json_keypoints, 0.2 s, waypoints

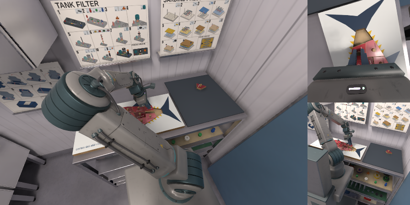R 461 19 70, -7 -37 -93, -98 18 0, 12. Base. Head -17 49. Camera -2 127 641, 63 -19 -75, -29 -96 0
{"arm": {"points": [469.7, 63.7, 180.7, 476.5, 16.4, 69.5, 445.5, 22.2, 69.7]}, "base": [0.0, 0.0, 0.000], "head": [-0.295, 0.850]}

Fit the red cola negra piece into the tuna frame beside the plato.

{"arm": {"points": [470.1, 62.5, 179.0, 471.4, 16.4, 67.8, 451.7, 20.0, 67.9]}, "base": [0.0, 0.2, 0.001]}
